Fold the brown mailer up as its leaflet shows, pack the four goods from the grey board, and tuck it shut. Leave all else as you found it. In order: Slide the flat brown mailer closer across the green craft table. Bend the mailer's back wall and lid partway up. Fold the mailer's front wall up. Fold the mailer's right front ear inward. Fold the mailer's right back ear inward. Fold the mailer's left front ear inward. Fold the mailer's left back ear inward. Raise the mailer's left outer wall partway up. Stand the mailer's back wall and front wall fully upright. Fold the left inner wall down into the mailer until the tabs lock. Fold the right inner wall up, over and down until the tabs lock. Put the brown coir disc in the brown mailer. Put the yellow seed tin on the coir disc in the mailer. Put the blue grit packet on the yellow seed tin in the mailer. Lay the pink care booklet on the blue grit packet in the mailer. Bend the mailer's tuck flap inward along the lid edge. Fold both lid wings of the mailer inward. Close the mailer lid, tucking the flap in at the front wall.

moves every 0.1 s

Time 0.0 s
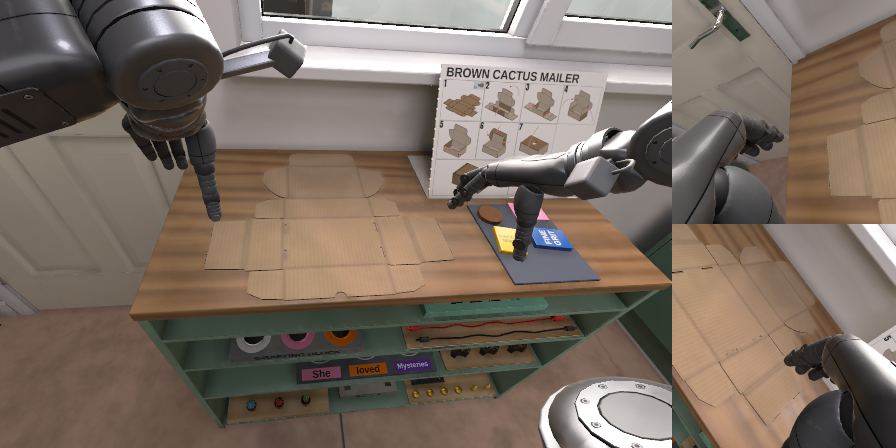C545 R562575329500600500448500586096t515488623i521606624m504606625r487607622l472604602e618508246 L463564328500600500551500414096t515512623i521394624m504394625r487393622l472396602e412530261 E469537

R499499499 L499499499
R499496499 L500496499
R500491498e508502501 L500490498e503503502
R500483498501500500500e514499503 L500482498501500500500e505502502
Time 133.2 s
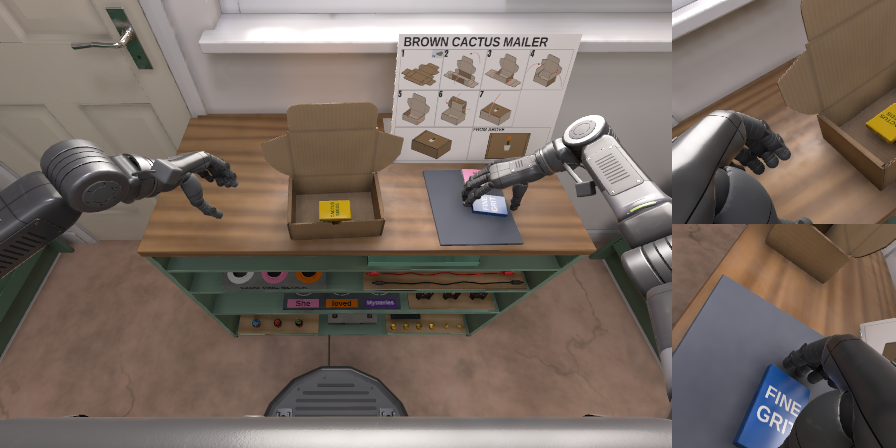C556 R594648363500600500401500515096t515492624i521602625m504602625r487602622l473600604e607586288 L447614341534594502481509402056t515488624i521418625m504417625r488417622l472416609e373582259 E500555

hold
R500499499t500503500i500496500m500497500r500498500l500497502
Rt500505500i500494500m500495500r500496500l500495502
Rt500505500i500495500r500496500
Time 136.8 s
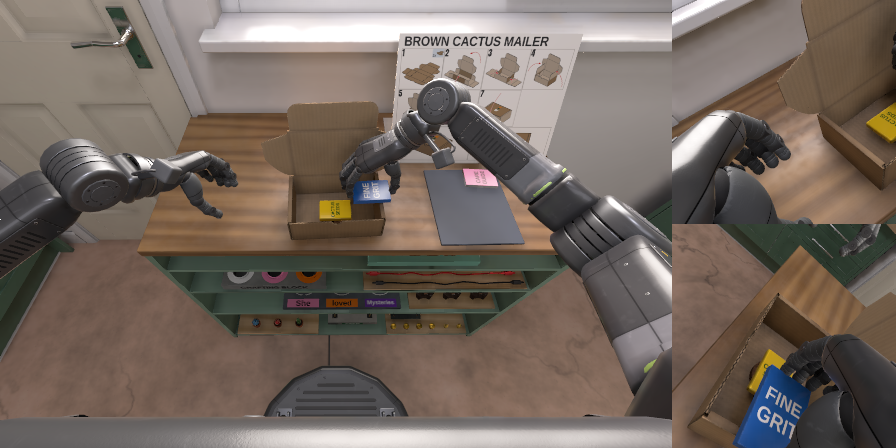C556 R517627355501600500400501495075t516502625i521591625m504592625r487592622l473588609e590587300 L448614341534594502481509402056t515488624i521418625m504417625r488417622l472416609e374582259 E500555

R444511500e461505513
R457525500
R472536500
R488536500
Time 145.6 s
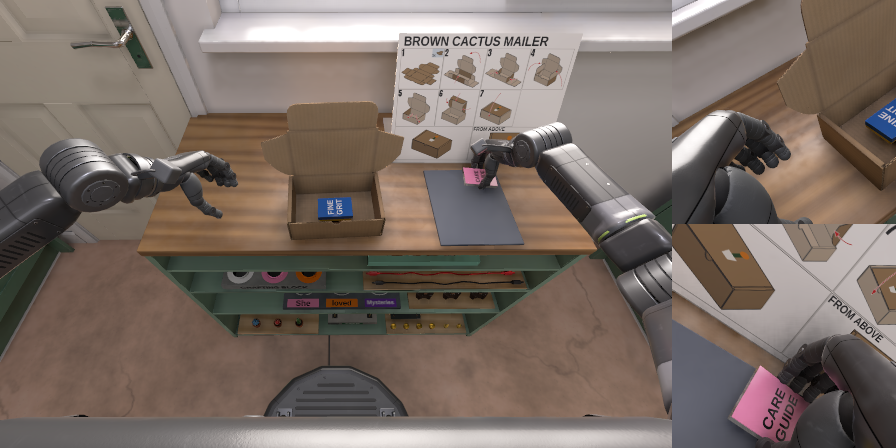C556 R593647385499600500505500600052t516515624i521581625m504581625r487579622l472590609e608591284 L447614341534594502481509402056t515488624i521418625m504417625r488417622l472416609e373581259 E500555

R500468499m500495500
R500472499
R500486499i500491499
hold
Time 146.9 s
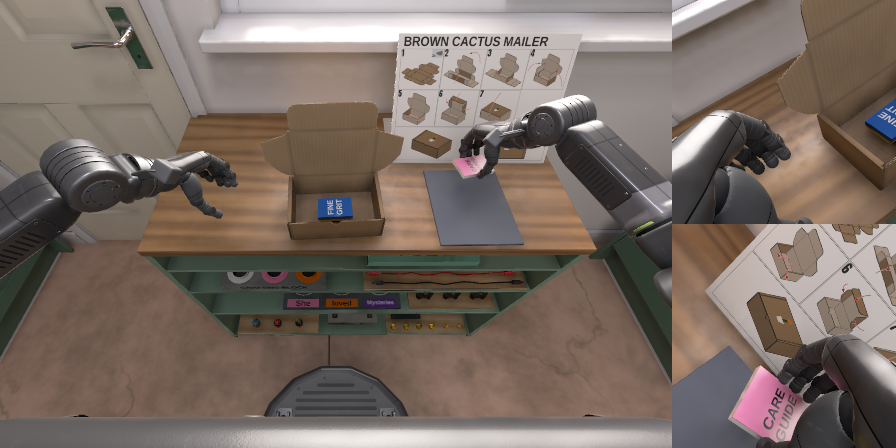C556 R579630378500600501466500594051t515515624i521581625m504581626r487578621l472590609e614585282 L447614341534594502481509402056t515488624i521418625m504417625r488417622l472416609e373582259 E500555

R471495481500478500500
R470496481500478500500
R470496481499479500500
R469497481499478501500
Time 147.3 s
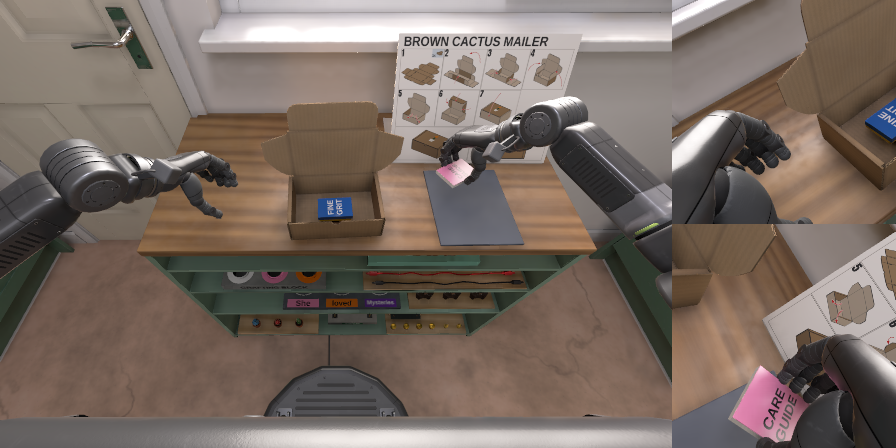C556 R568628371500600500441500581051t515515624i521581625m504581626r487578621l472590609e614585281 L447614341534594502481509402056t515488624i521418625m504417625r488417622l472416609e373582259 E500555

R469497482500478501500
R469496482500478500500
R469496482500478500500
R469496481500478500500
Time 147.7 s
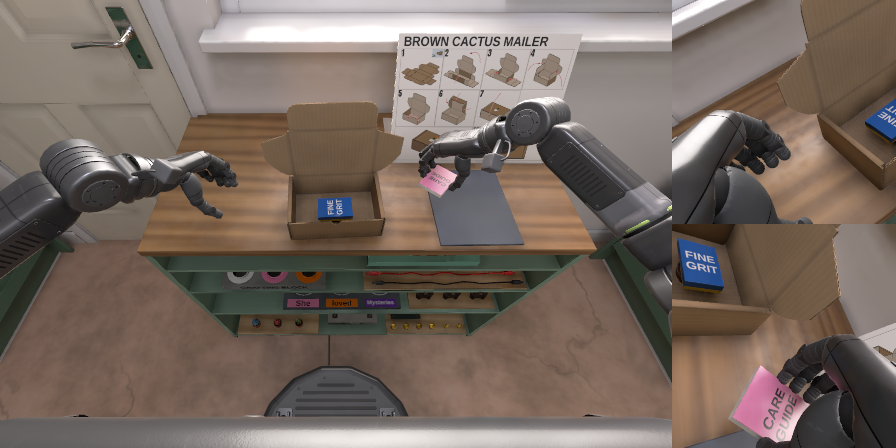C556 R556627364500600500420500560051t515515624i521581625m504581626r487578621l472590609e612586283 L447614341534594502481509402056t515488624i521418625m504417625r488417622l472416609e373582259 E500555

R469497482500478500500
R469497484499479500500
R468497486499478500500
R467497489500478500500
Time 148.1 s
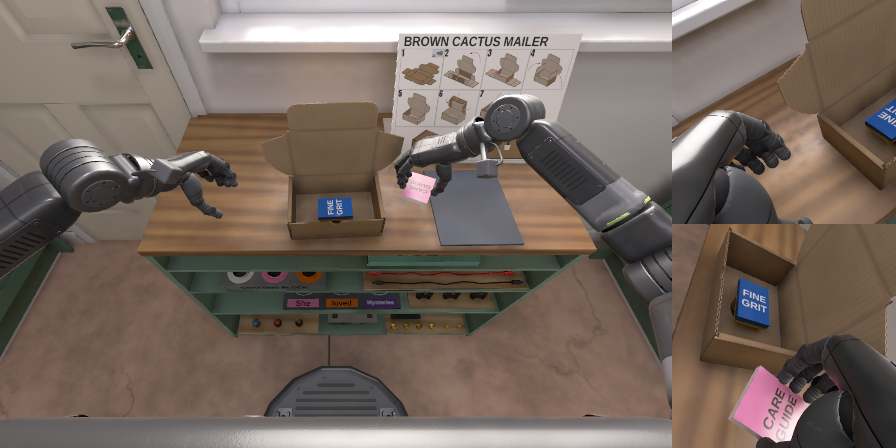C556 R544627358500600500406500535051t515515624i521581625m504581626r487578621l472590609e608587287 L447614341534594502481509402056t515488624i521418625m504417625r488417622l472416609e373582259 E500555

R466498491500478500500
R466498494500479500500e477498520
R465498496500480501500
R460498498500483501500
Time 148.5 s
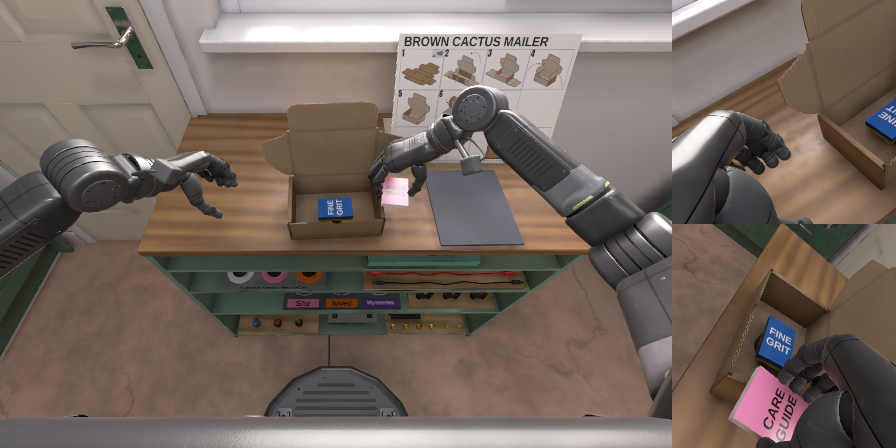C556 R531626355500600500400500507051t515515624i521581625m504581626r487578621l472590609e599587294 L447614341534594502481509402056t515488624i521418625m504417625r488417622l472416609e373582259 E500555

R455499499500487500500
R447500500500492500500
R444504500
R448517500
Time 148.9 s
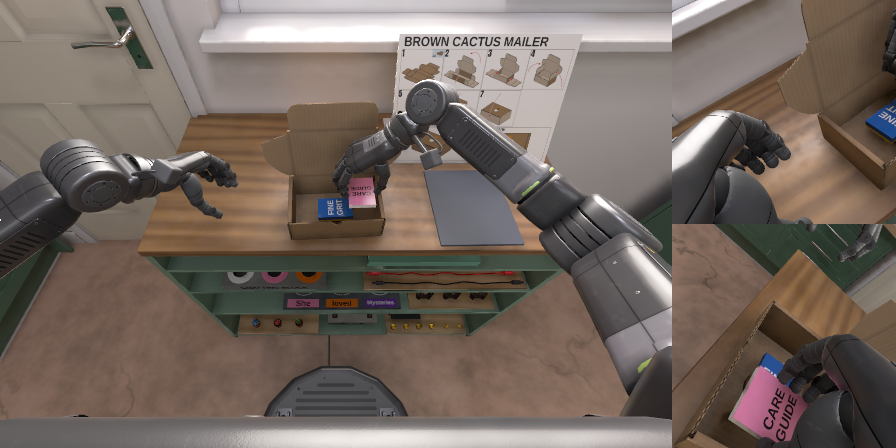C556 R512627355500600500400500493051t515515624i521581625m504581626r487578621l472590609e585588302 L448614341534594502481509402056t515488624i521418625m504417625r488417622l472416609e373582259 E500555

R461529500
R478533500
R491526501t500511499i499493500m500496499r500500501
R498516500t500504500i500498500m500499500r500500501
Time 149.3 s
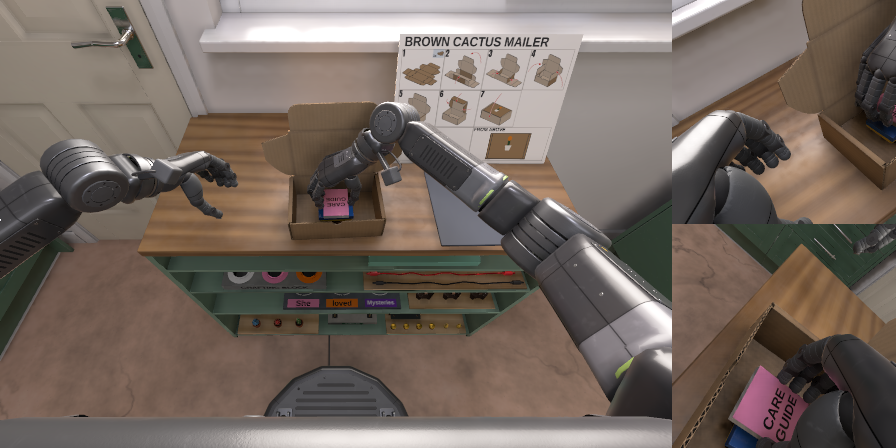C556 R501638356500600500400500494051t515515624i521581626m504581625r487578621l472590609e575592303 L448614341534594502481509402056t515488624i521418625m504417625r488417622l472416609e374582259 E500555

Rt500499500i500501500m500501500r500501500
Rt500499500l500501499
Rt500499500i500502500m500502500r500502499l500502499
Rt500498500i500503500m500503500r500503500l500504499
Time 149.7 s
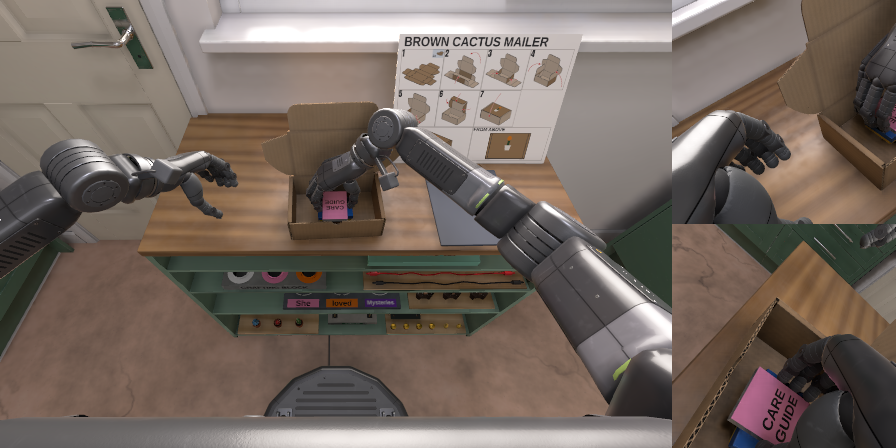C556 R500640356500600500400500494055t515512624i521583626m504582625r487579621l473589609e575593303 L448614341534594502481509402056t515488624i521418625m504417625r488417622l472416609e374582259 E500555

Rt500494500i500506500m500507500r500508500l499507497
Rt500491500i500506500m500510500r500510501l499507497
Rt500493500i500503500m500509500r500507500
Rt500497500i500501500m500506500r500503500l501500500
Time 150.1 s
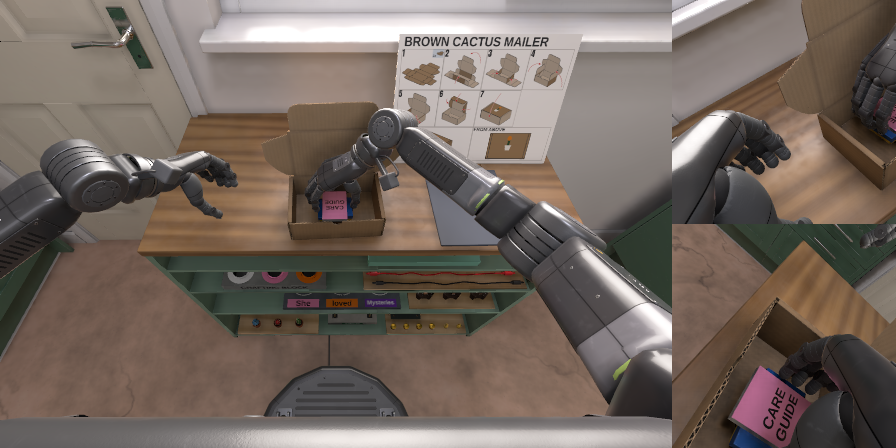C556 R500640356500600500400500494070t515505624i521589626m504591625r487589622l472596606e575593302 L448614341534594502481509402056t515488624i521418625m504417625r488417622l472416609e374582259 E500555

Rm500499500l501498501
Rm500497500l500497502
Rl500496502
Rm500498500
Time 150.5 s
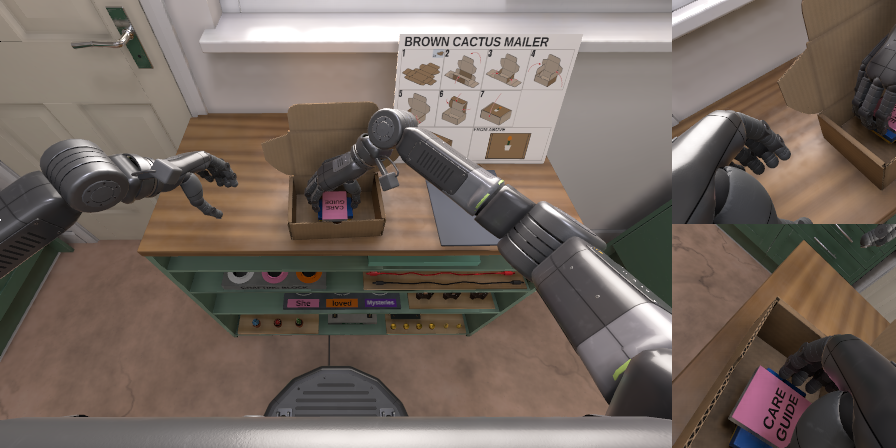C556 R500640356500600500400500494070t515504624i521589626m504590625r487589621l472593608e575593302 L448614341534594502481509402056t515488624i521418625m504417625r488417622l472416609e374582259 E500555

hold
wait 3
R502499500 L502498499
hold
hold
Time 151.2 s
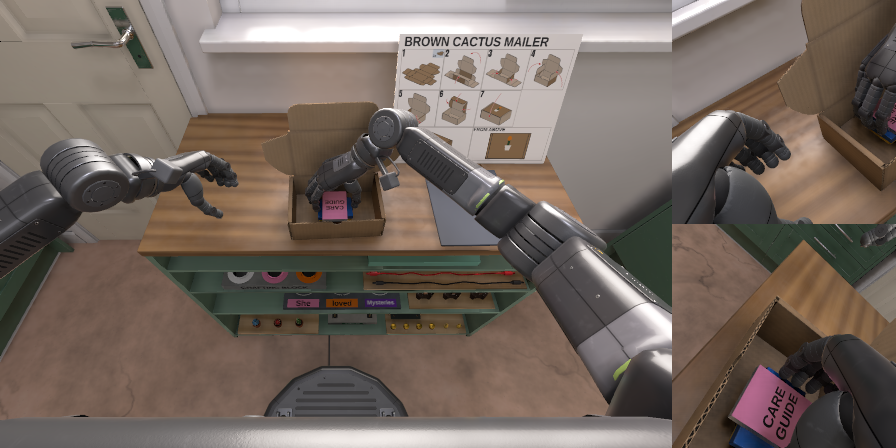C556 R501640356500600500400500494070t515504624i521589626m504589625r487589621l473591608e575593302 L448614341534594502481509402056t515488624i521418625m504417625r488417622l472416609e374582259 E500555

hold
R501476496
R502454494500501500500e513483507 L501499499
R502445494501505501500e518481506
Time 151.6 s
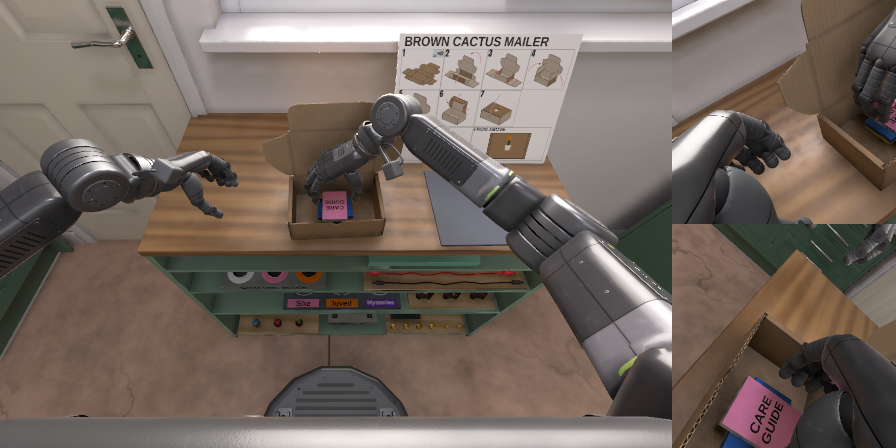C556 R501629355500600500400500495070t515504624i521589626m504589625r487589621l473591608e577590303 L448614341534594502481509402056t515488624i521418625m504417625r488417622l472416609e374582259 E500555

R503456494501511502500t500503500i500498500m500497500r500497500l500497501
R503467495502516503500t500508500i500493500m500492500r500491500l500492501
R504471496503519504500t500512500i500489500m500488500r500488500l500488500
R504474496503521504500t500511500i500489500m500488500r500488500l500490500
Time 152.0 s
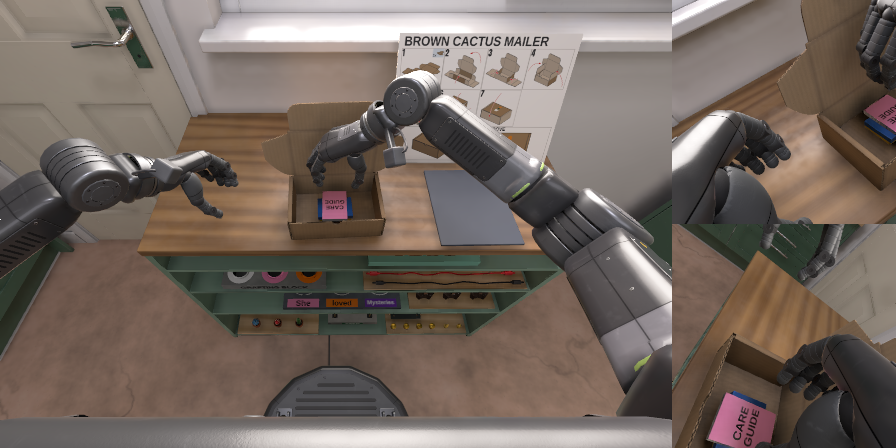C556 R502617354496600504401496516052t515513624i521580626m504580625r487579621l473580609e584587303 L448614341534594502481509402056t515488624i521418625m504417625r488417622l472416609e374582259 E500555

R505475496503521504500t500510500i500489500m500488500r500488500l500490500
R505475497503521504500t500510500i500489500m500493500r500494500l500495500
R505475497503521504500t500509500i500494500m500495500r500495500l500496500
R504475497503521504500t500503500i500496500m500496500r500497500l500496500
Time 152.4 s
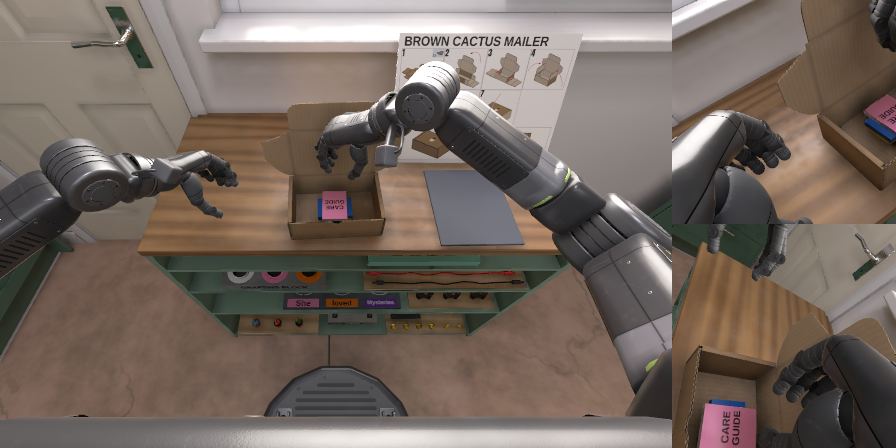C556 R503607353493599509410490542030t515525625i521569626m504570625r487570621l473573609e590586300 L448614341534594502481509402056t515488624i521418625m504417625r488417622l472416609e374582259 E500555

R505475497503521504500t500499500m500499500
R505475497503521504500t500504499i500496499m500498499
R505475497503521504500t500502500i500499500m500499500 L502500500
R504475499503521504500t500504499i500498499 L507503503499497497500
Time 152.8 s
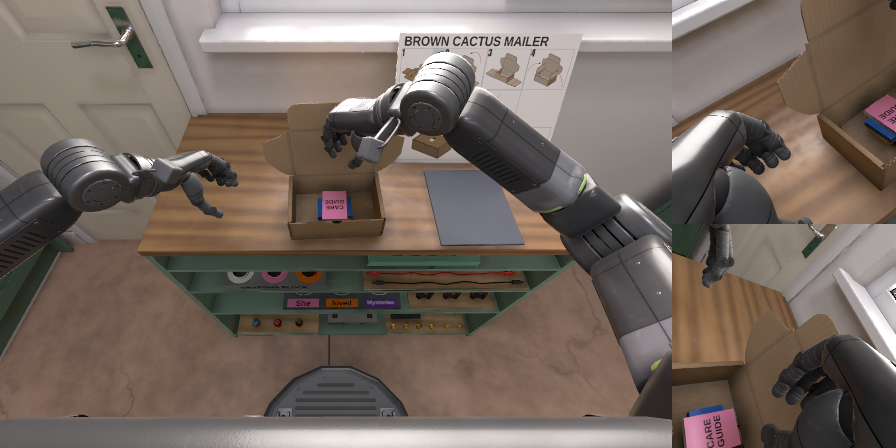C556 R505598353491598516425483565025t515526624i521566625m504568625r487568621l473570610e592586300 L448614342534594502481509402056t515488624i521418625m504417625r488417622l472416609e374582259 E500555

R503475501503521504500t499500500i500501500 L513507506498494494500
R501475505503522504500 L517509507497493492500
R500477508503521503500 L517510508496493492500
R499479512504521503500t500499500 L517510508496493492500
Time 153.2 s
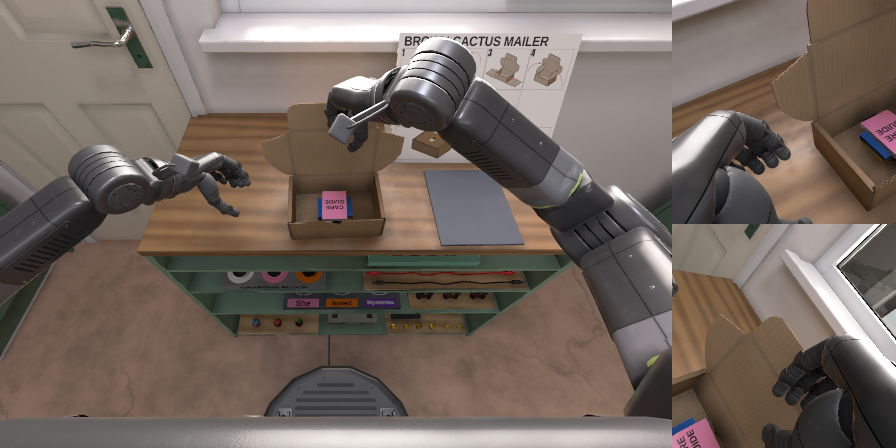C556 R505589355492597522447477582025t515527624i521567625m504567625r487568621l473570610e589584302 L454618345544590501491506401056t515488624i521418625m504417625r488417622l472416609e377587261 E500555

R497482514504521503500 L517510508497492492500
R496485517503521504500 L518510508497492492500
R495486518503521504500 L518510508497492492500
R495488519503521504500 L518510508497493492500
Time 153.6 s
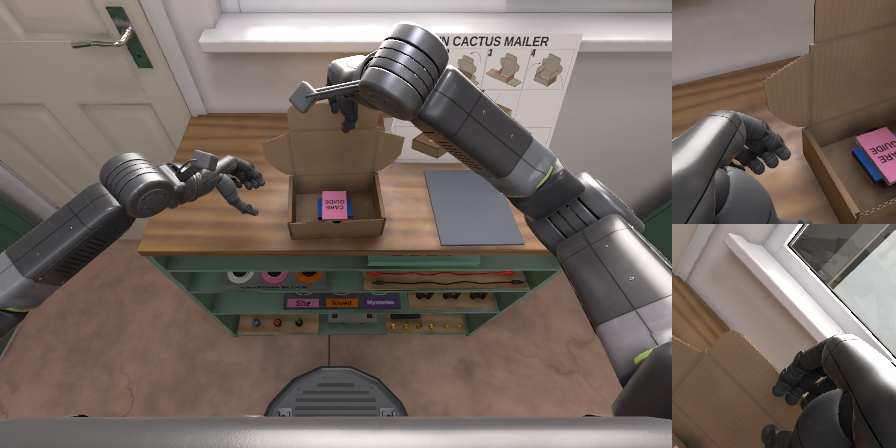C556 R503584362494596528473472592026t515526624i521567625m504567625r487568621l473570610e581583306 L461622348553585502501502400056t515488624i521418625m504417625r488417622l472416609e383595264 E500555

R494488521504520503500 L517510508497493492500
R492492529503513502500 L517509507497492492500
R491496535502506501500 L516509507497492493500
R494499527 L512506504498495495500
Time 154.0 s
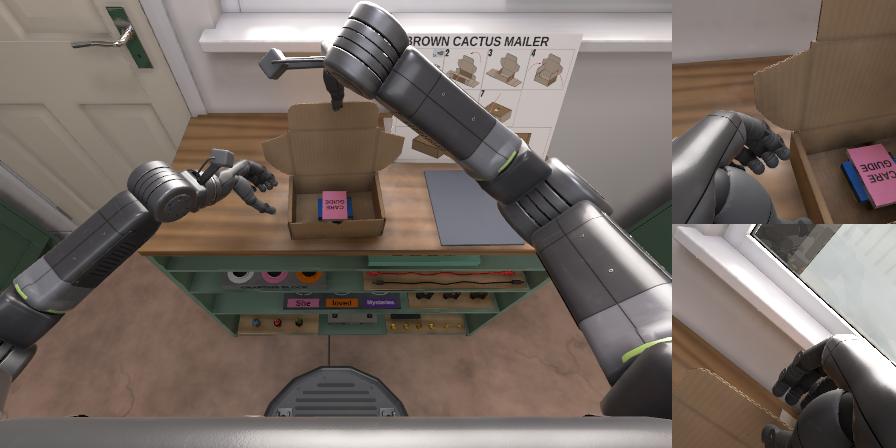C556 R500581374496595531489469594026t515526624i521567625m504567625r487568621l473570610e571580310 L467626351561579504511497401056t515488624i521418625m504417625r488417622l472416609e389601265 E500555

R499500512500500500500
R501499501
hold
hold
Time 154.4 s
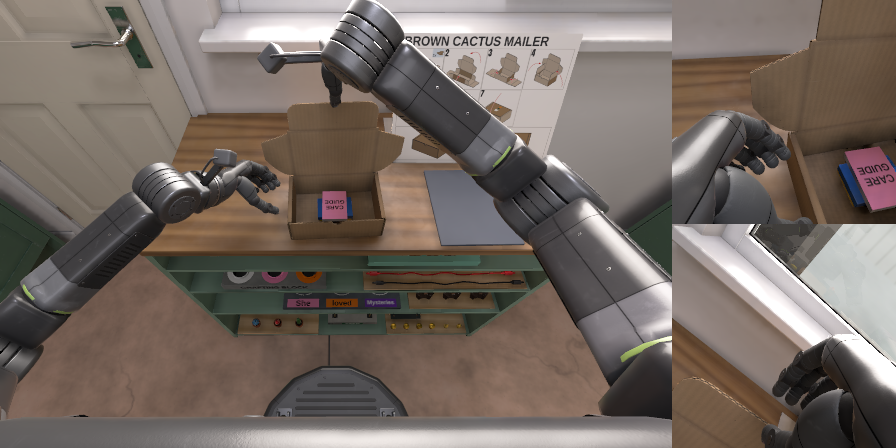C556 R499581375496595531488469594026t515526624i521567625m504567625r487568621l473570610e570579310 L468626351562578504512496401056t515488624i521418625m504417625r488417622l472416609e390602265 E500555

hold
R501505499 L511505501
R502510499501500500500 L520512501500500501500
R502512499e505505497 L521516501
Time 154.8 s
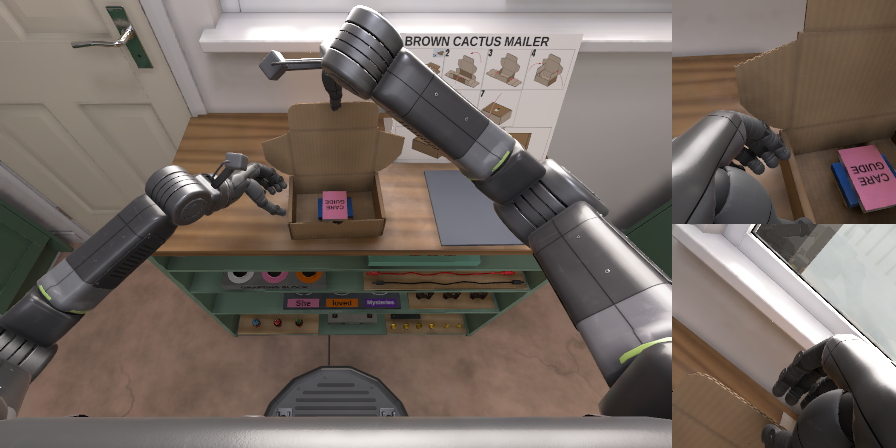C556 R500584376497595532488468594026t515526624i521567625m504567625r487568621l473570610e570581310 L473629352561579504511496401056t515488624i521418625m504417625r488417622l472416609e393605266 E500555

R502510499 L512514500
R501509498 L505509500500500500500
R500510498 L502506499
R500509498501500501500 L501506498
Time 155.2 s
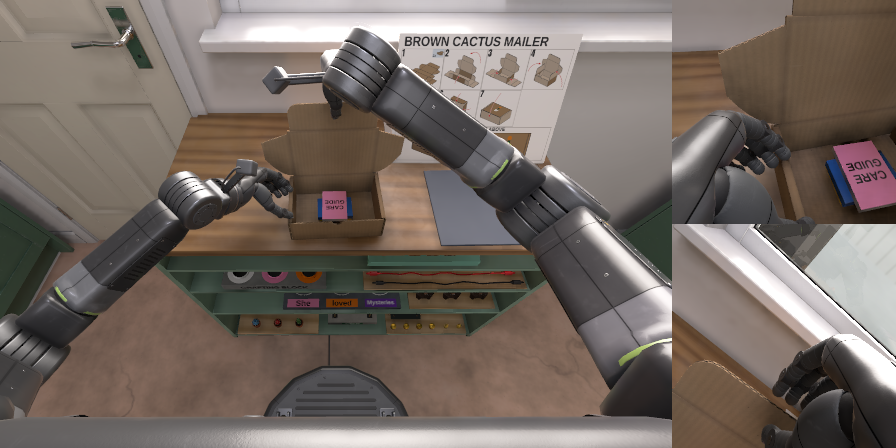C556 R500588376496595532488468594026t515526624i521567625m504567625r487568621l473570610e571582309 L474632352562579504511496401056t517489624i521418625m504417625r488417622l472416609e396607267 E500555

R501509499 L501507498t497500500
R502506499
Lt496500500
Lt495500500
Rt500502500i500498500m500497500r500498500l500497500
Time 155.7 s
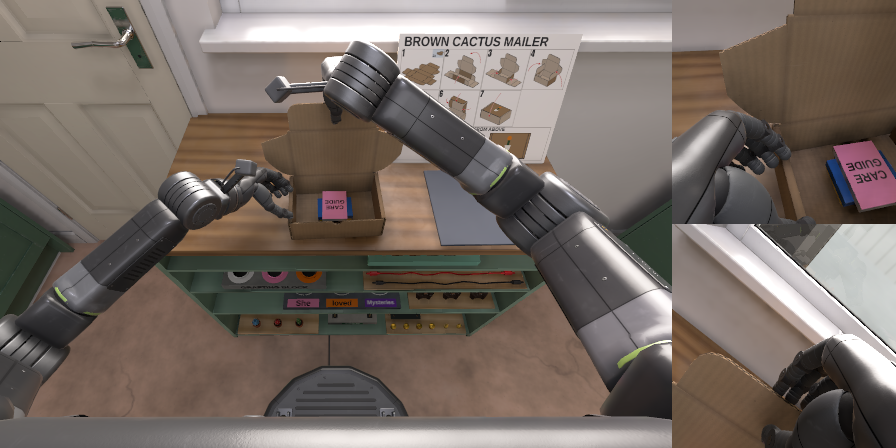C556 R500590375496594533489467594026t515526624i521567625m504567625r487568621l473570610e572584308 L474632353562578504511496401056t518489624i521418625m504417625r488417622l472416609e396607267 E500555

Rt500504500i500496500m500495500r500495500l500495500 Lt494500500
Ri500496500m500495500l500495500
Rt500504500i500495500m500494500r500495500l500494500 Lt493499500
Rt500503500i500495500m500495500r500495500l500494500 Li499499500
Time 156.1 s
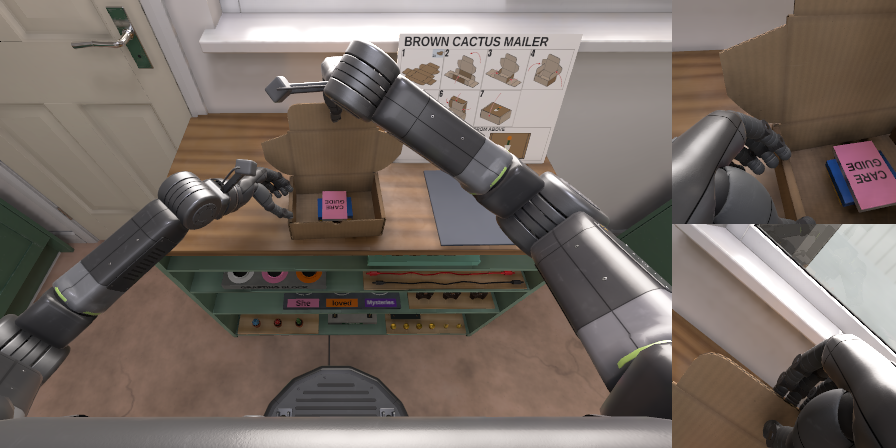C556 R500590375496594533489467594015t515531624i521562625m504560626r487562621l473563610e572584308 L474632353562578504511496401056t518489625i521418625m504417625r488417622l472416609e396607267 E500555

Rt500503500i500495500m500494500r500495500l500494500 Lt492499500
Rt500503500i500495500m500494500r500495500l500494500
Rt500503500i500495500m500494500r500495500l500494500 Lt491500499
Rt500504500i500495500m500494499r500495500l500495500
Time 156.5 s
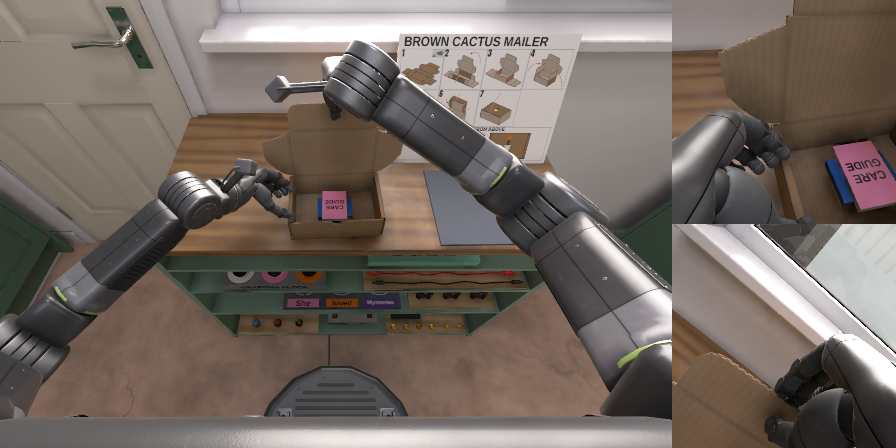C556 R500590375496594533489467594005t515534624i521555626m504553626r487556622l472556610e572584308 L474632353562578504511496401056t517489624i521418625m504417625r488417622l472416609e396607267 E500555

Rt500504500i500495500r500495500
Rt500504500i500496500m500498500r500496500 Lt491499499
Rt500505499i500497499m500499500r500494500l500495499
Rt502515494i499493496m500496497 Lt490499500
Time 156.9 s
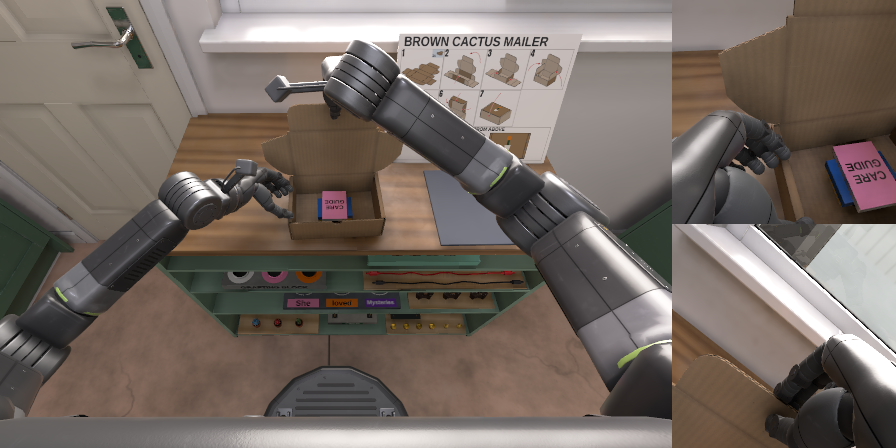C556 R500590375496594533489467594000t515536625i521551625m504551626r487550622l472552610e572584308 L474632353562578504512496401056t517489624i521418625m504417625r488417622l472416609e396607267 E500555

Rt503525489i499488494m501493496r501495498l501498499
R501500500501501500500t503527487i499488494r501495498l502498499 Lt489499500
R501499499505501501500t503527488i499488495m501493497
R501500498510501501500l501498499 Lm500501500
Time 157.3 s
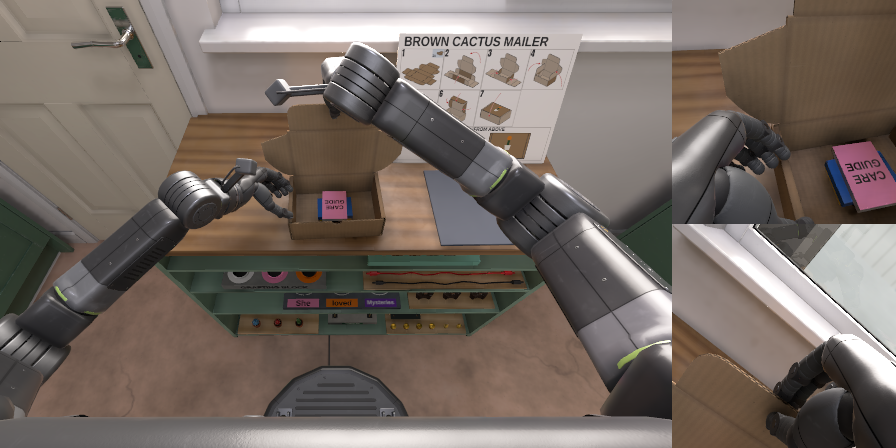C556 R500590375496593536489464593000t515537624i521551625m505550625r487549622l472552609e572585308 L474632353562578504511496401056t516489625i521418625m504417625r488417622l472416609e396607267 E500555

R501500497514500502500
R501501497515500502500r502494497 Lt489500499i500500501
R501502497517501503500
R501503497519501503500 Lt488500498i501500500
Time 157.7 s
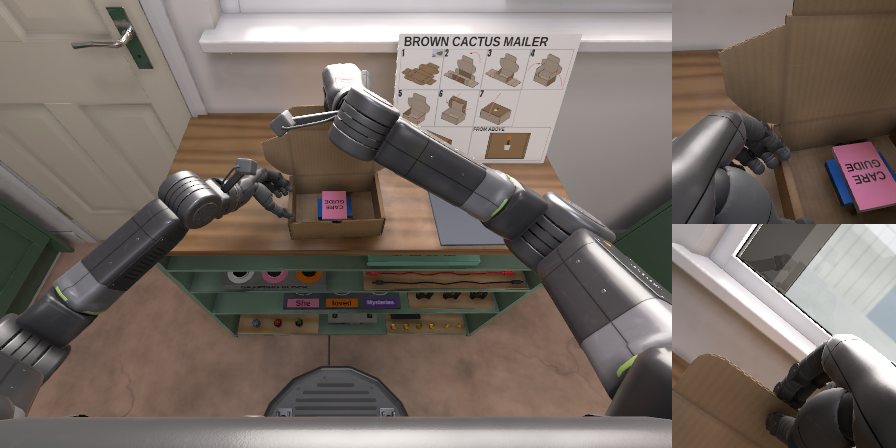C556 R500590375493584554490446583000t515537624i521551625m505550625r487549622l472554610e576590304 L474632353562578504512496401056t516489625i521418626m504418625r488417622l472416609e396607267 E500555

R501505497521501503500e511518485
R501507497522501503500
R501510497521501503500
R501513497519501503500
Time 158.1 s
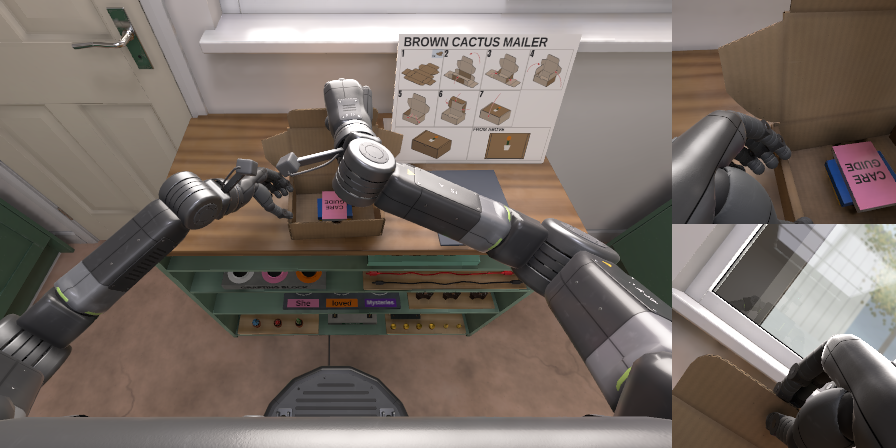C556 R500591374491566575492425565000t515537624i521551625m505550625r487550622l472554610e579597299 L474632353562578504512496401056t516489624i521418626m504418625r488417622l472416609e396607268 E500555

R501517498518501502500 Lt488500499
R501521499516501502500
R501524500514501502500 Lt487500500
R501525501511501503500e499513488
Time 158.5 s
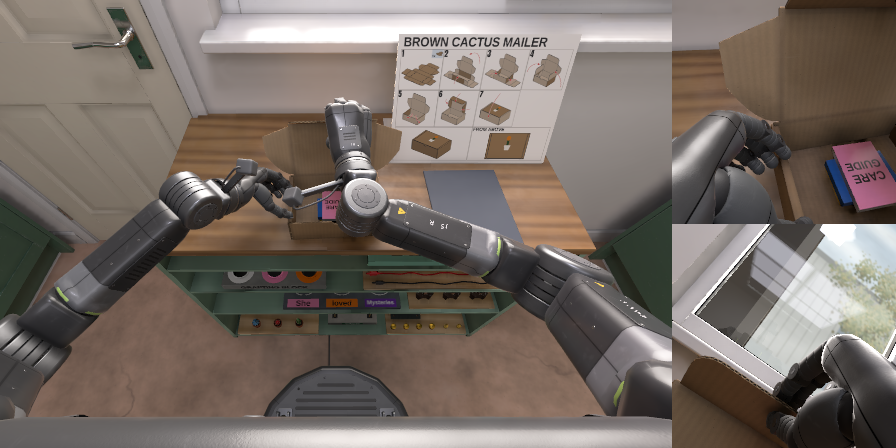C556 R500596374490548587493413548000t515538623i521551625m505550625r487550622l473551609e580604293 L474632353562578504512496401055t516488624i521417626m504417625r488417622l472416609e396607268 E500555

R500525502507500502500
R500523502504500502500
R500517502501500501500 Lt487501498
R501509501498500501500t502520492i499491496m500494497r501496498
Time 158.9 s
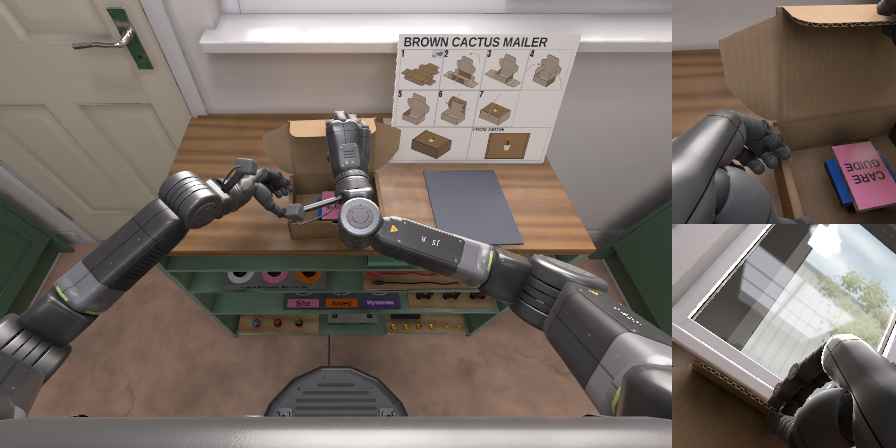C556 R500602374489542590495409542000t515537624i521550625m505550625r488549622l473550608e580607290 L474632353562578504512496401055t515488625i521417626m504418625r488417622l472416609e396607268 E500555

R501498497492501500500t501507498i500497499m500498499r500499500
R501490493485501499500t500500499i500501500m500501500r500501500l500501500
R501483491481500498500t500500499i500502500r500502500l500502500 Lt487501499
R501481492480500498500t500500499i500503500m500502500r500503500l500503500
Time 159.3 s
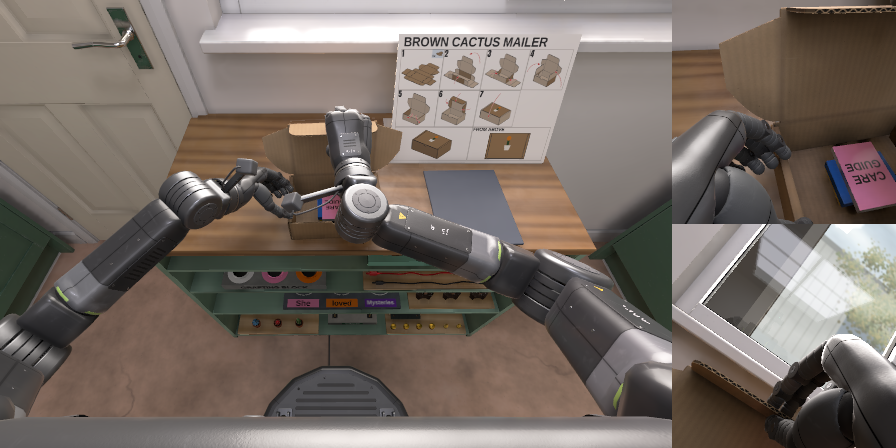C556 R500598370491558581493418557002t515535624i522552625m505552625r488550622l473552608e581605291 L474632353562578504512496401056t515489624i521417626m504418625r488417622l472416609e396607268 E500555

R501483494482500498500t500499500i500503500m500503500r500503500l500503500e499484515
R500486495484500498500t500497500i500504500m500504500r500504500l500503500
R500491497490500499500t500492500i500511500m500512500r500511500l499509500 Lm501499501
R500496498495500500500i500511501m500512501r500509499l499513501 Lt486501498m501499500
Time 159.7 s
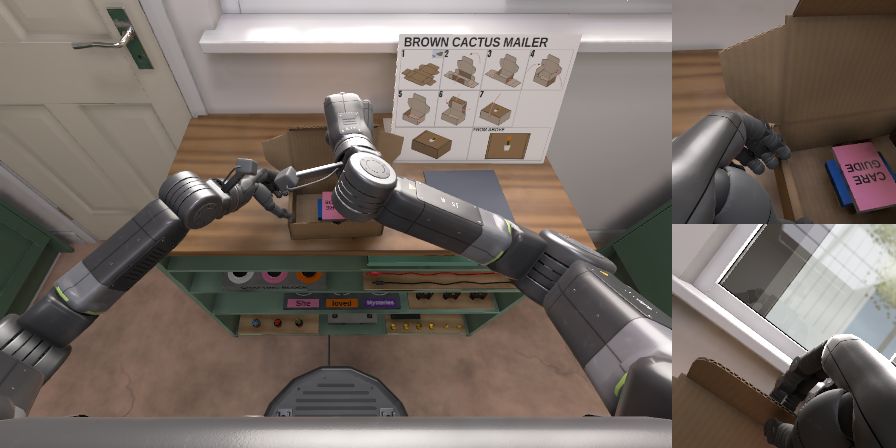C556 R500594368492571570492430571015t515530624i522560625m505560625r488559622l473559608e580600296 L474632353562578504512496401056t515489624i521417626m504418625r488417622l472416609e396607267 E500555

Rt500496501i499509501m499509501r500510500l499511501
Rr500507500l500507500
Rm499501500l500503500
R502497498l500502500 L499505498t493498500i500503500m500502501r500503500l500503500
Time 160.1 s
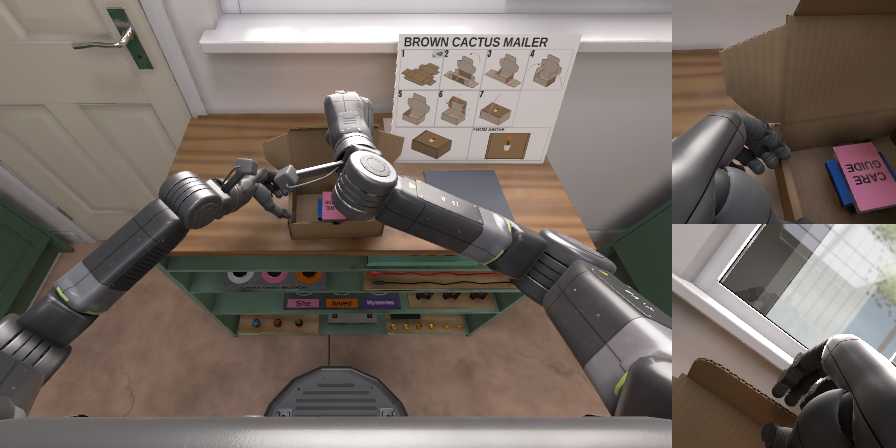C556 R500594368492572569492430571023t515528625i521566626m504566626r488567621l473568609e580600296 L474632353562578504512495401056t515489624i521418626m504418625r488417622l472416609e396607267 E500555

R506486487500500501500 L496495499501500501500t498492501i500508500m500508501r500508500l500509500
R512475476499500503500 L492483499502499501500t499488500i500512500m500512500r500512500l500513500
R525479477496501508500 L488473501505495501500t500489500i500512500m500513500r500512500l500512500
R537492486493503513500e530501485 L488471503508492501500t501490500i500506500m500506500r500505500l500505500
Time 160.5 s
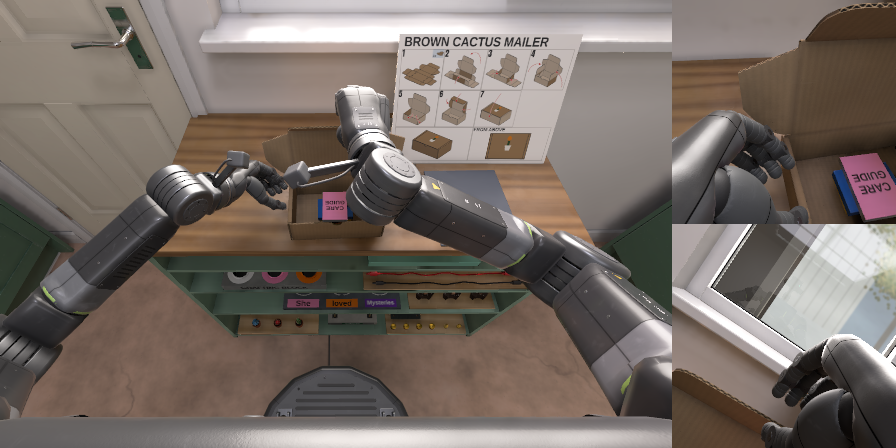C556 R506587360488573567497432574023t515528625i521566626m504566626r488567621l473569609e584599295 L471626353561579509516499401031t515478624i521431626m504431626r488430622l472430609e394605267 E500555

R545505495491504516500e537502478 L488475505508490501500t501497500i500505500m500504500r500505500l500503500
R546509499491504518500e538502474 L489477508509490501500t500496500l500501500
R546510501492504518500e538501470 L487479510508490501500t501492498i499507499m500504499
R544511501492504517500e537499469 L487481511508490501500t500498500i499500500m500501500
